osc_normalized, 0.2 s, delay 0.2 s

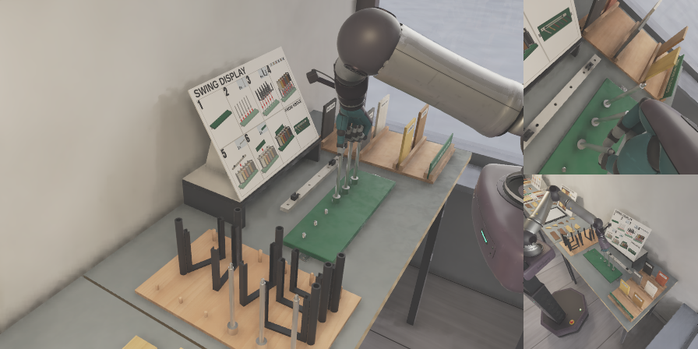R 411 -340 172, 11 29 -95, -32 -89 -31, 0, tips 14 35 125, 16 55 125, 7 45 63, -10 43 56, -22 42 51. Base. Camera 393 773 773, 17 -83 -53, -98 -21 1

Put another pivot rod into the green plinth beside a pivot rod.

[-0.002, 0.006, 0.002, 0.011, -0.009, -0.669, 0.99, 0.000, 0.000, 0.000, 0.000, 0.000, 0.000, 0.000, 0.000, 0.000, 0.000, 0.000, 0.000, 0.000, 0.000, 0.000, 0.000, 0.000, 0.000]
